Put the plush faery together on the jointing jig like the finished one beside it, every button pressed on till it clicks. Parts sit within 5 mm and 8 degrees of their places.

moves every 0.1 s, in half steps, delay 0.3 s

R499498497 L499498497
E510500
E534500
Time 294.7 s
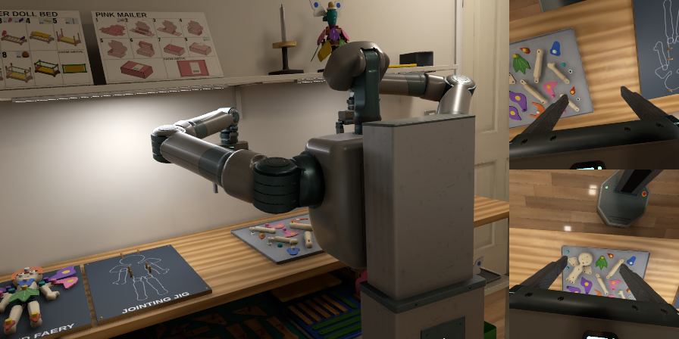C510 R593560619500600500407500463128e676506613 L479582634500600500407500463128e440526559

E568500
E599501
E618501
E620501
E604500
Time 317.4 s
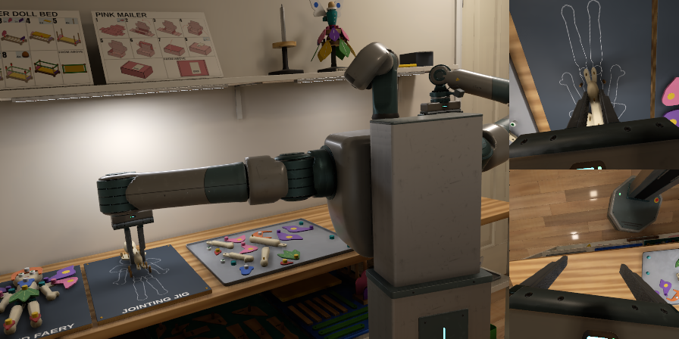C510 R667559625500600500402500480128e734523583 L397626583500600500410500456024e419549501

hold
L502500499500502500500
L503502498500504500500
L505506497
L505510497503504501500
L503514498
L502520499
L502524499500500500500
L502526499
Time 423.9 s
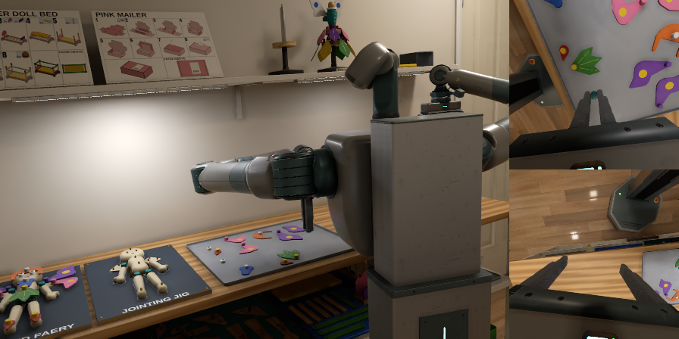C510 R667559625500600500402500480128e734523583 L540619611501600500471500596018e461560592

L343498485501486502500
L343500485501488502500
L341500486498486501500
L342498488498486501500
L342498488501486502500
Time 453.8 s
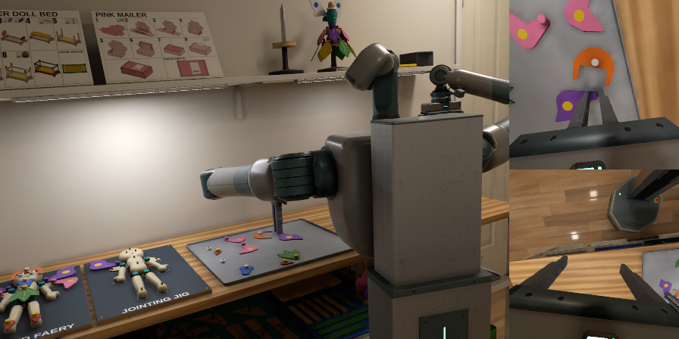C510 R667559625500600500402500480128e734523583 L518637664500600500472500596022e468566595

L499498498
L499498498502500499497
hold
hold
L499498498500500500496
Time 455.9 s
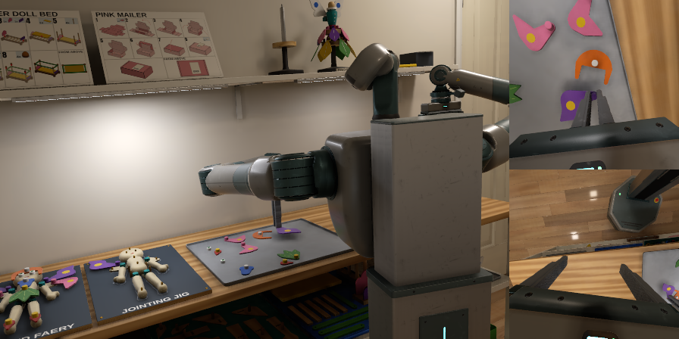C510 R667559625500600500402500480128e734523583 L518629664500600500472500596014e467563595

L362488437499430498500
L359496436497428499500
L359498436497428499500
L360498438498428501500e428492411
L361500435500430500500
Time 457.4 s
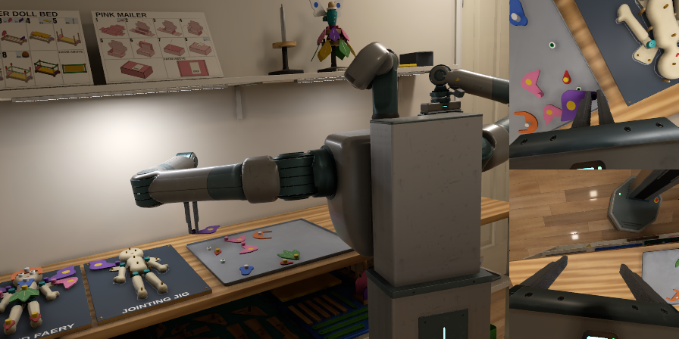C510 R667559625500600500402500480128e734523583 L435619628500600500401500484014e426556545

L369504442498432501500
L384512446499440503500
L417526461501460502500
L453536475
L482530490
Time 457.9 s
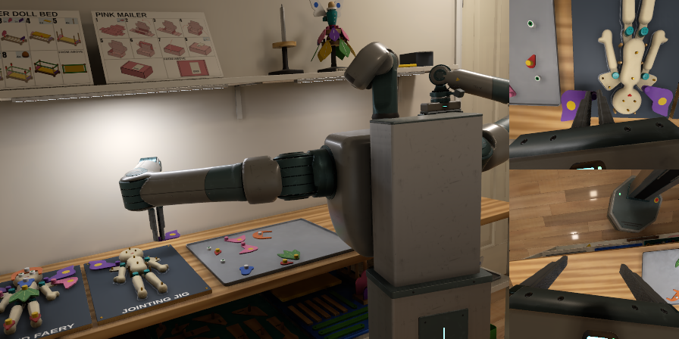C510 R667559625500600500402500480128e734523583 L406620616501600500422501437014e422555533

hold
hold
L502498499
hold
hold
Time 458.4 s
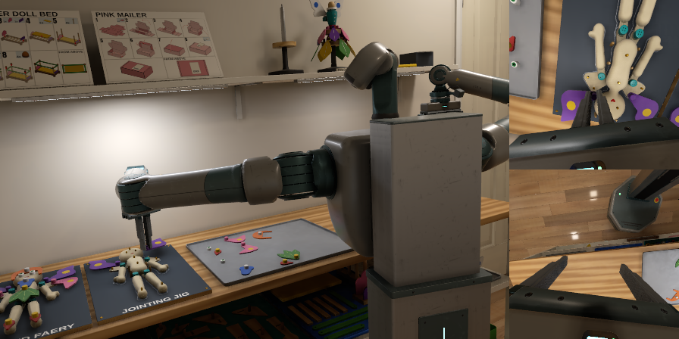C510 R667559625500600500402500480128e734523583 L397626612500600500431500428014e421556530

hold
hold
L504496500
hold
L504496500
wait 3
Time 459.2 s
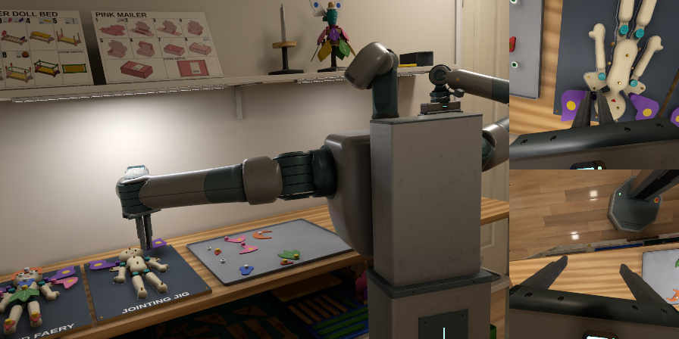C510 R667559625500600500402500480128e734523583 L398626612500600500431500428014e422556530

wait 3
L505502492
L509508487
L509514487
L508516490e499498498
L505516492
L502516496
L501514497
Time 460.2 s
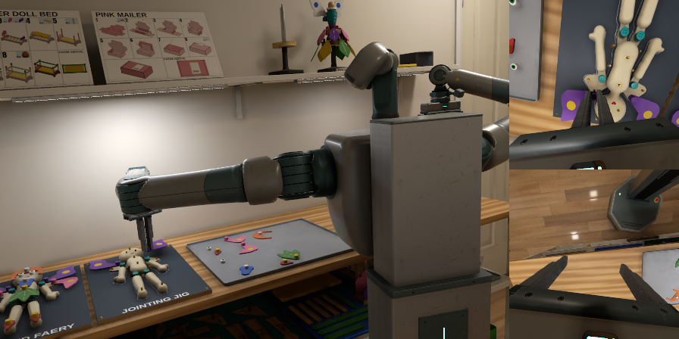C510 R667559625500600500402500480128e734523583 L398627611500600500431500428014e421556529

L501512497
L502510499
L502510499
L502508499
L502508499
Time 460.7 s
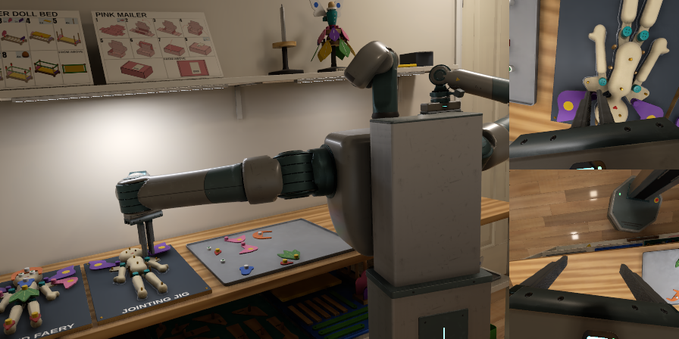C510 R667559625500600500402500480128e734522583 L399631610500600500431500428015e421557528

hold
hold
L501498497500500500509
hold
hold
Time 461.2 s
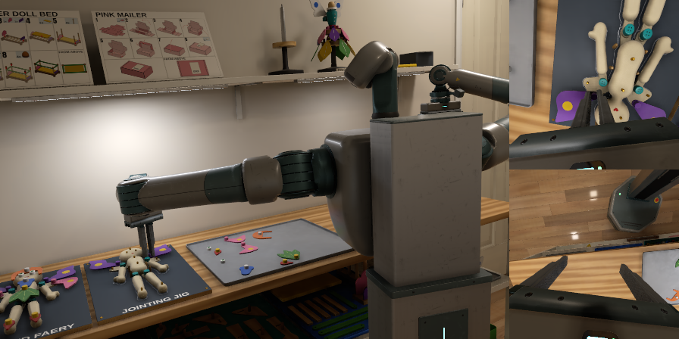C510 R667559625500600500402500480128e734522583 L399633610500600500431500428015e421557528

hold
hold
L504498500500500500490
L507498500
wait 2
L502502499
L502506499
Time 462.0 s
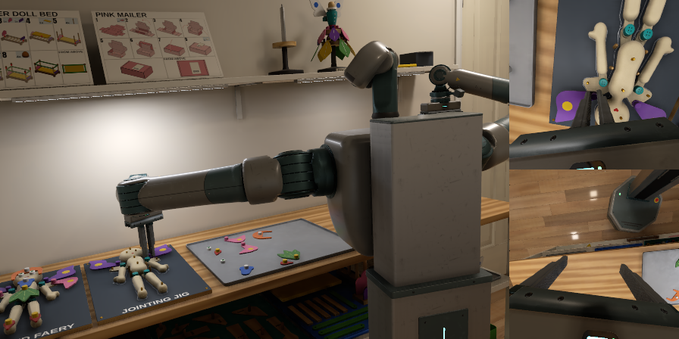C510 R667559625500600500402500480128e734522583 L399633610500600500431500428015e421557528

L502512499
L502516499
L502518499
L502522499
L501522497500500500500
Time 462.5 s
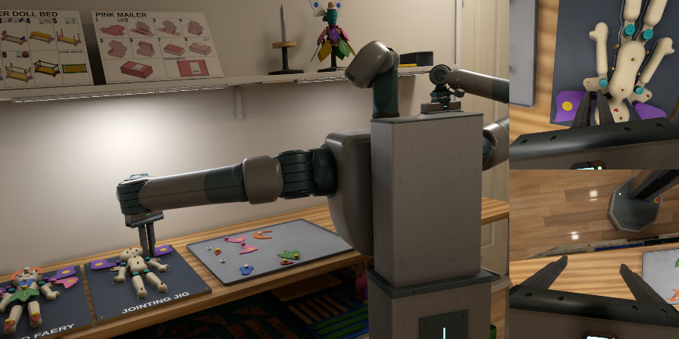C510 R667559624500600500402500480128e734522583 L400633610500600500431500428015e421557528

L502520499
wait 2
L502510499
L502500499
L502498499
L502498499500500500510
L502498499500500500509
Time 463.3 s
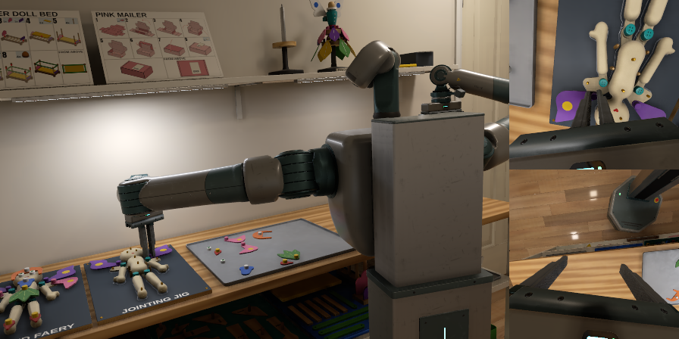C510 R667559624500600500402500480128e734522583 L399633610500600500431500428015e421558529

hold
hold
hold
hold
hold
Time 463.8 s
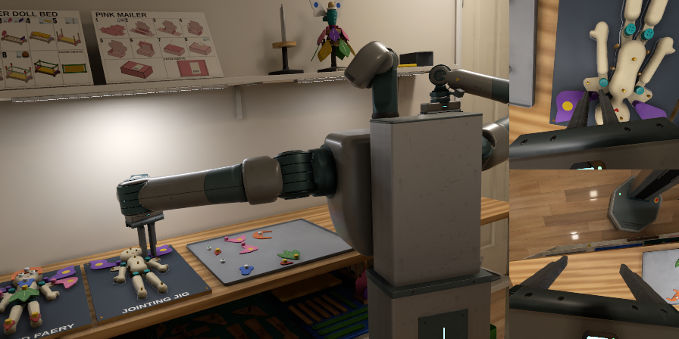C510 R667559625500600500402500480128e734522583 L400633611500600500431500428024e421558528

hold
L501484497
L503468498
L513442506500502500500
L530428517500506500500
L562436541500514500500
L595460562500524500503e511492550
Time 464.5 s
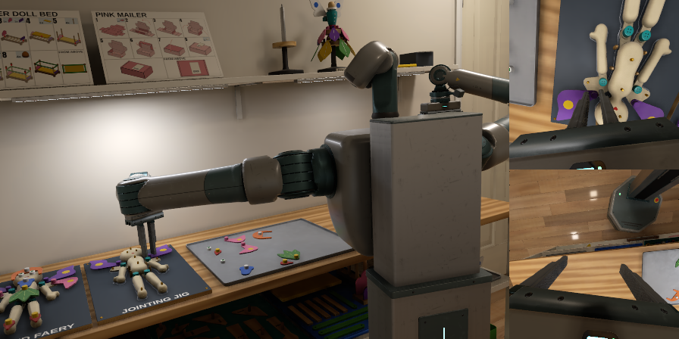C510 R667559625500600500402500480128e734522583 L400630610500600500431500428024e421557528

L619480578500532500500
L627492582500536500500
L631494585500536500500
L631498585500536500500
L631498585500536500500
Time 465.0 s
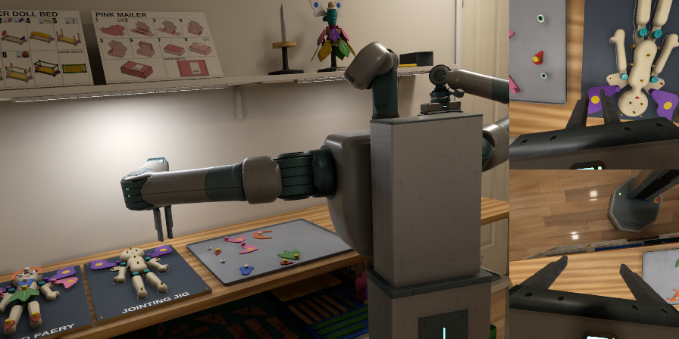C510 R667559625500600500402500480128e734523583 L419621623500600500419500441027e423555538

L630498583500536500500e545508599
L630498583500536500500e551502601
L627500582502536499500e555500600
L615512575502532499500
L598528563502526499500
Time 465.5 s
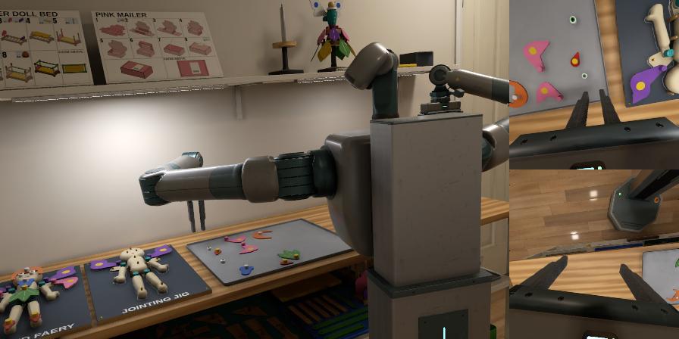C510 R667559625500600500402500480128e734523583 L444621640500600500407499462027e430557554

L565544541500516500500
L534550519
L510536505
hold
hold
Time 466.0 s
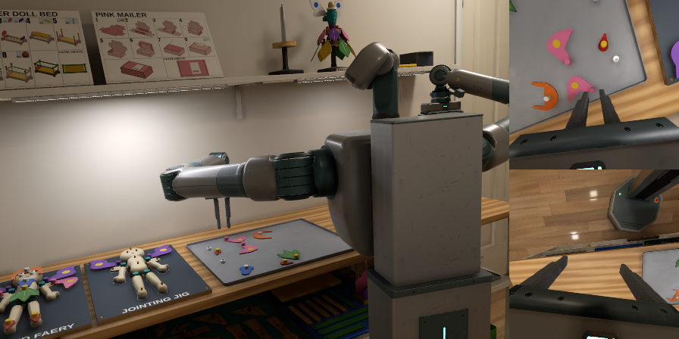C510 R667559625500600500402500480128e734523583 L465626654500600499402499481027e441559571

hold
hold
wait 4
L498498497
hold
hold
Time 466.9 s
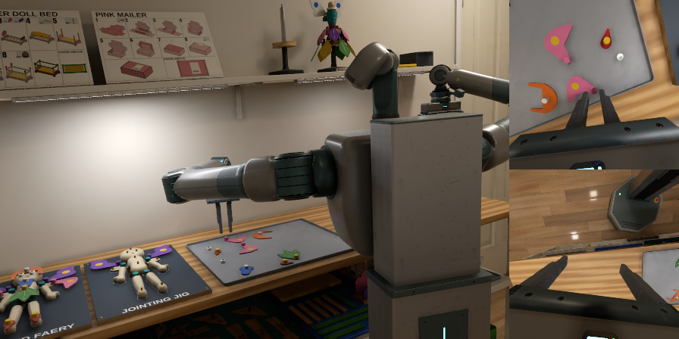C510 R667559625500600500402500480128e734523583 L466630654500600500402500481027e442561572

hold
L500514496
L500528496
L500540496
L501540497
L501528497
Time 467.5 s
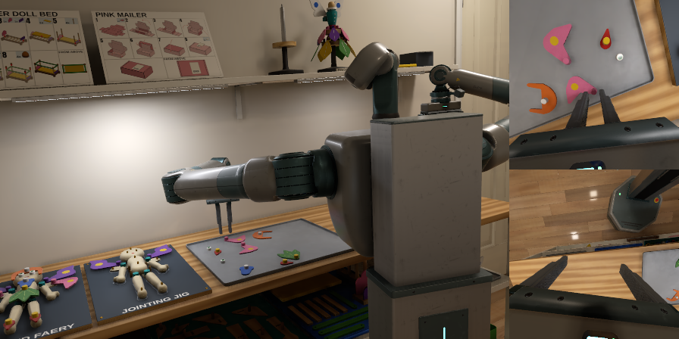C510 R667559625500600500402500480128e734523583 L465632654500600500402500481027e442562572

hold
hold
L499498498502502499497
hold
hold
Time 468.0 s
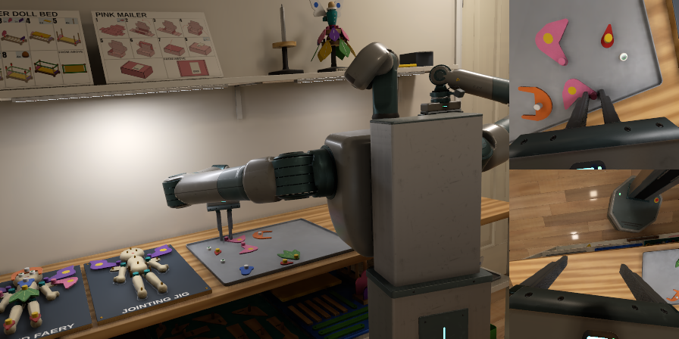C510 R667559625500600500402500480128e734523583 L466637653500600500402500481027e442565572

L501500497500500500497
hold
L501498497500500500497
hold
L499498498500500500497
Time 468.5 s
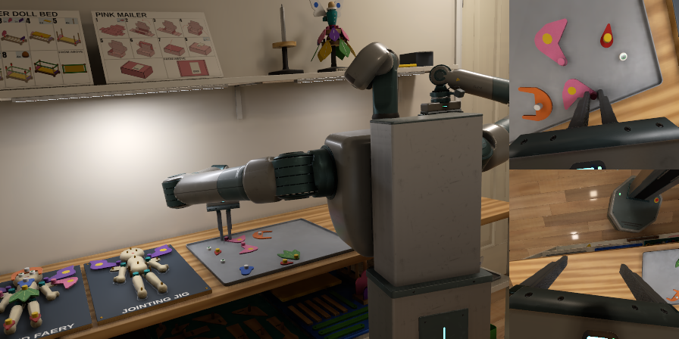C510 R667559625500600500402500480128e734523583 L465637653500600500402500482021e442565571

hold
hold
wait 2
L501478497
L500454496
L492420491500502500500
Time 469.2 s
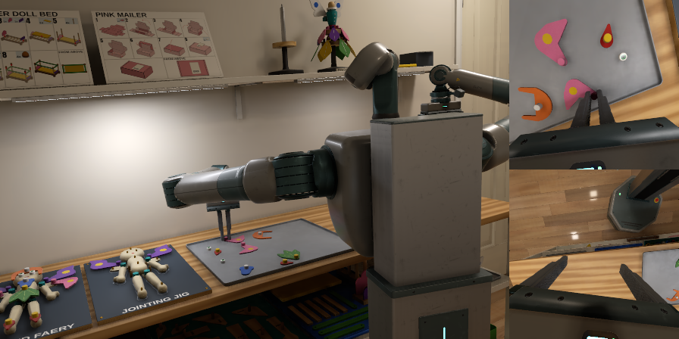C510 R667559625500600500402500480128e734523583 L465637653500600500402500482015e442565571

L476402482500508500500e483452485
L443416456500532500500e466454462
L408444431500560500500
L384476413500580500497
L373490406500586500496
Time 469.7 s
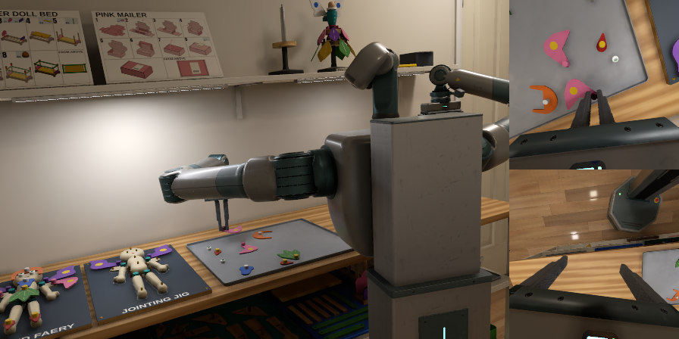C510 R667559625500600500402500480128e734523583 L463624652500600500401500485015e440560570

L372498404500588500509
L372498404498588501500
L374498405498590501497e466488410
L373498406498590501509e471486411
L373498406500590500500e475484414
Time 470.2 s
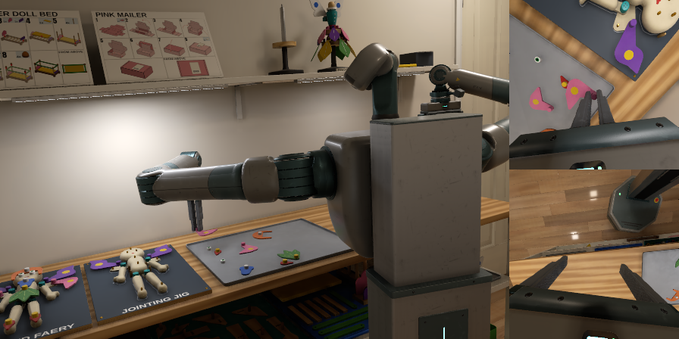C510 R667559625500600500402500480128e734523583 L438620634500600501409500542014e428556551

L373500406501590502500
L373498406501590502500
L374498405501590502500
L372498404500590500500
L374498405499588503500
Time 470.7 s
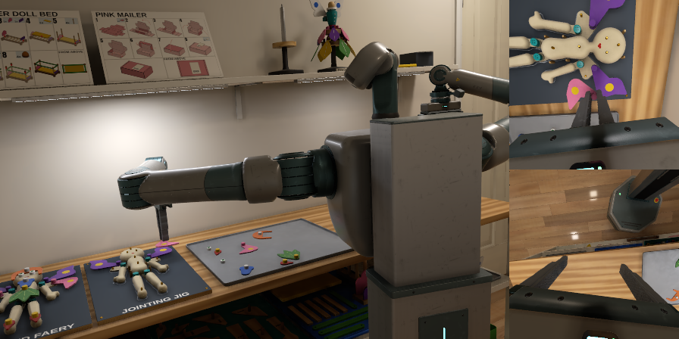C510 R667559625500600500402500480128e734523583 L408620612500600500460500592014e421553528

L380502411499586503500
L393510419499578503500
L424526442501554502500
L457538466
L483530485
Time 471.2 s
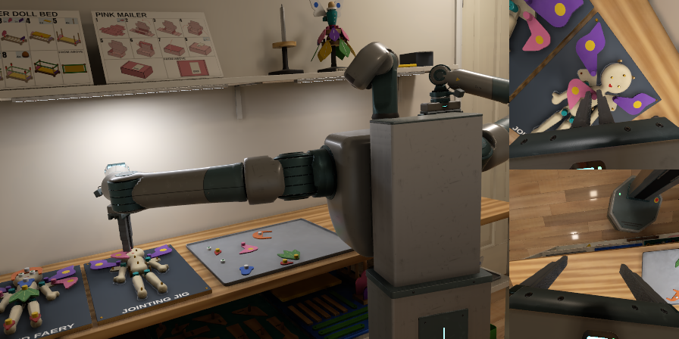C510 R667559624500600500402500480128e734523583 L384620595501600500517500599014e419552518

L494514494
hold
hold
hold
hold
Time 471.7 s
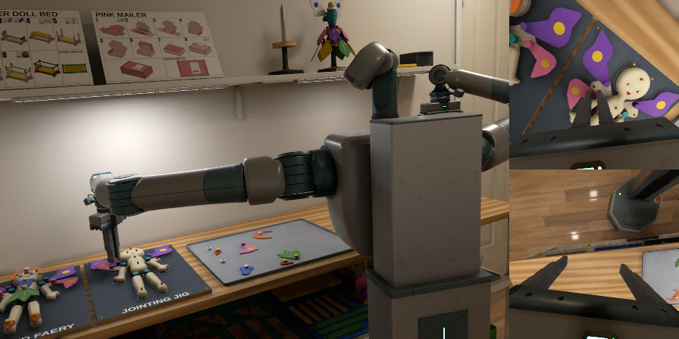C510 R667559625500600500402500480128e734523583 L375626589500600500534500594014e419553516

hold
L506498501
hold
hold
L502496499
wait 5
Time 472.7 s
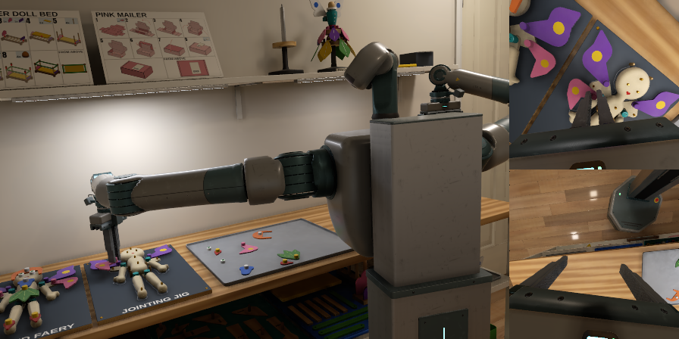C510 R667559625500600500402500480128e734523583 L376626589500600500534500594014e419553516

L492502503500502500500
L484508505
L483512506
L487514506498502501500
L492514503
L498514501
L500514500
L502512499
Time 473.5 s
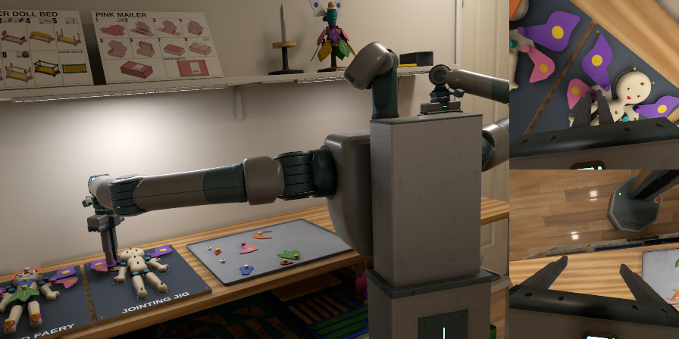C510 R667559625500600500402500480128e734523583 L373628591500600500535500594014e420554519

L501512497
L501510497
L502508499500500500509
L502506499e502496503
hold
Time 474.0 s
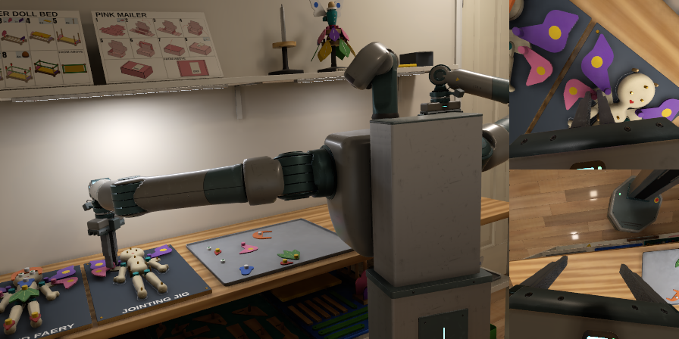C510 R667559625500600500402500480128e734523583 L372632591500600499536500593015e420556521

hold
hold
hold
hold
hold
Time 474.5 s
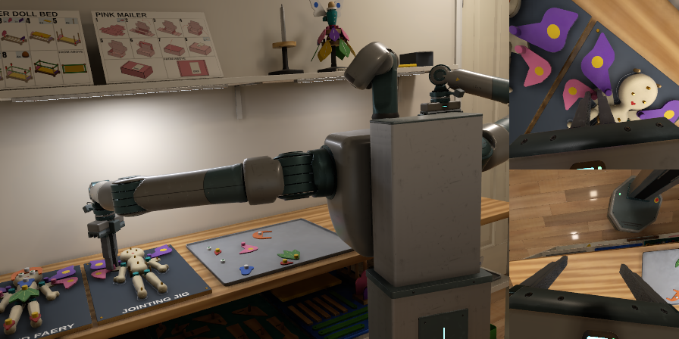C510 R667559625500600500402500480128e734523583 L372633591500600500536500593016e420555521

L503498498500500500490
L504498495
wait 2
L503502498
L503506498
L503512498
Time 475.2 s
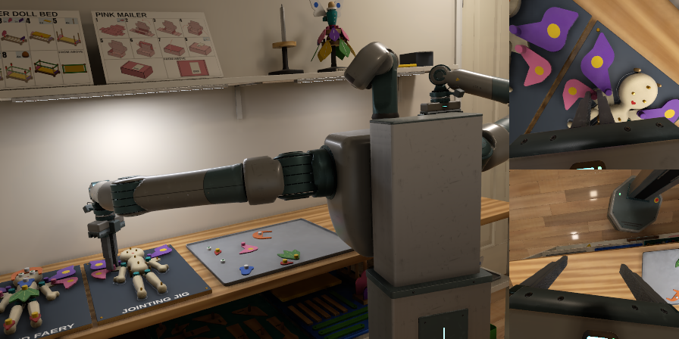C510 R667559625500600500402500480128e734523583 L373633591500600500536500593015e420555520

L502516499
L502518499
L502522499
hold
hold
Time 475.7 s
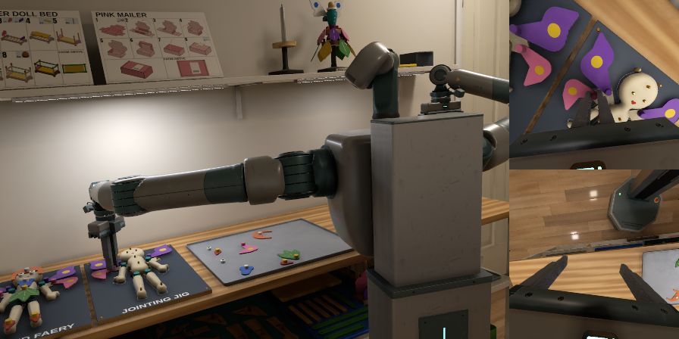C510 R667559624500600500402500480128e734523583 L373633590500600500535500594015e420555520

hold
L502510496
L502500496
L502498496
L503498498500500500510
L503498498500500500508
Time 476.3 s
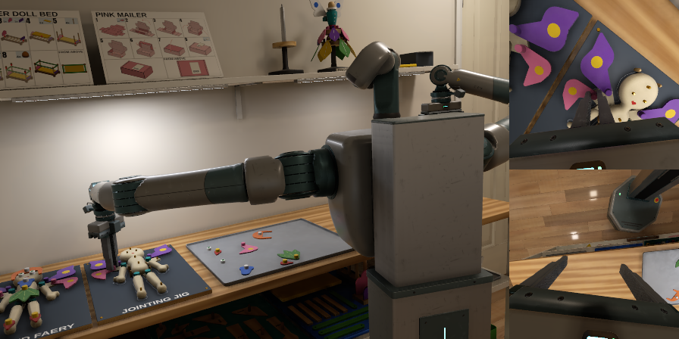C510 R667559624500600500402500480128e734523583 L373633591500600500535500594015e420555521

hold
hold
hold
hold
hold
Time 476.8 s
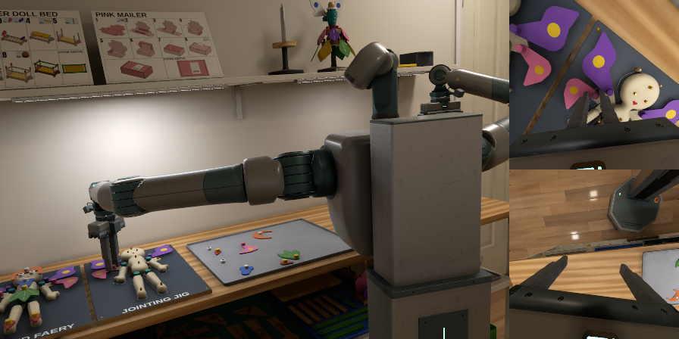C510 R667559625500600500402500480128e734523583 L373633590500600500535500594025e420555520

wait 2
L502484499
L503468498
L514442503
L533426510500498500500
L571436528500494500500
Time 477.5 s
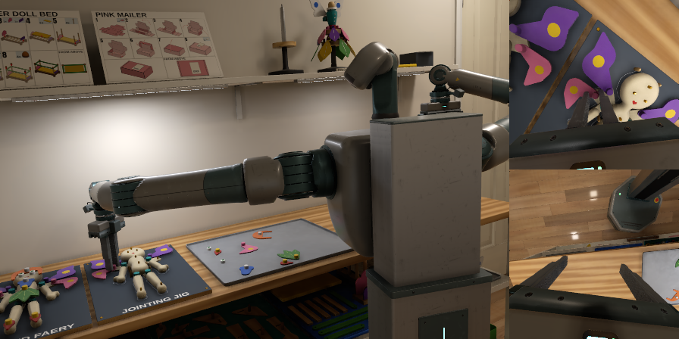C510 R667559625500600500402500480128e734523583 L373632590500600500535500594023e420555520

L605458541500492500503
L631480551500490500500
L643492555500488500500e500498512
L646496556499488498500e502498522
L648498556501488497500
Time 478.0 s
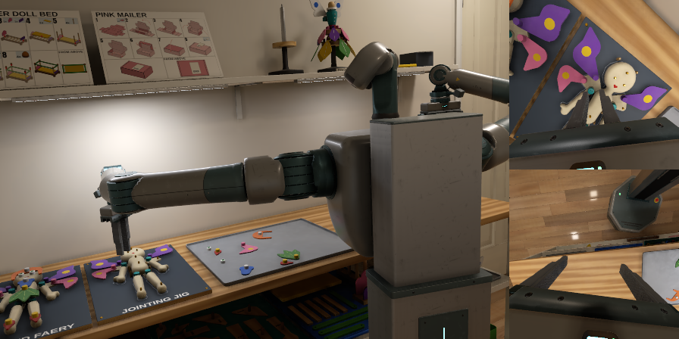C510 R667559624500600500402500480128e734523583 L385621596499600500532500595026e419552517

L648498556501488497500
L647498558501488497500
L647498558501488497500
L646498556501488497500
L646500556499486498500
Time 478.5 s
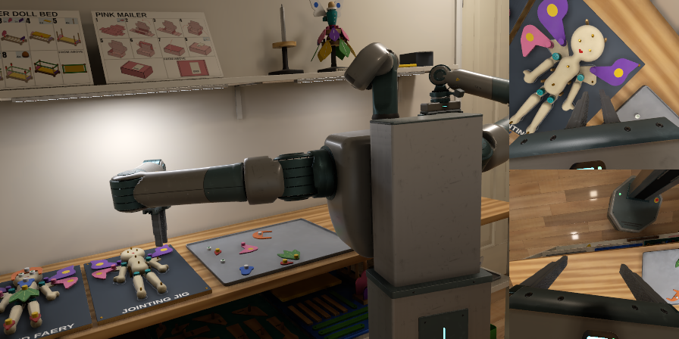C510 R667559625500600500402500480128e734523583 L416621608499600500524500597026e420552521

L646500556499486498500e523508587
L646498556500488500500
L644498557500488500500
L644498557502488499500
L641500556502488499500
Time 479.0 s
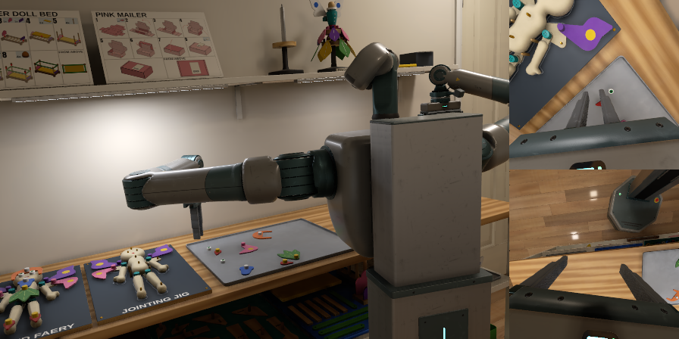C510 R667559625500600500402500480128e734523583 L447621620500600500514500599026e423555537

L630512550501490497500e550512599
L611528543499492498500
L572542527
L536548512
L511536502502498499500
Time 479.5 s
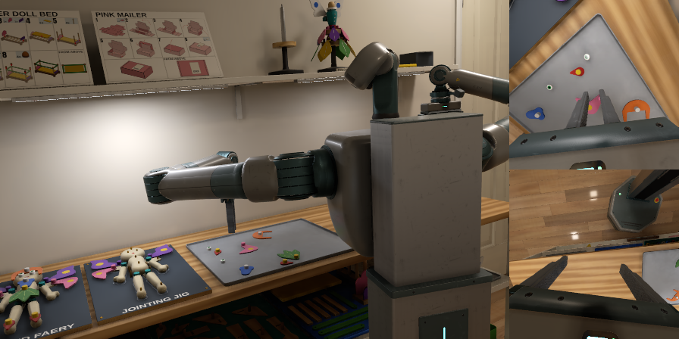C510 R667559625500600500402500480128e734523583 L477622632500600500506500600026e432557557

hold
hold
hold
hold
hold
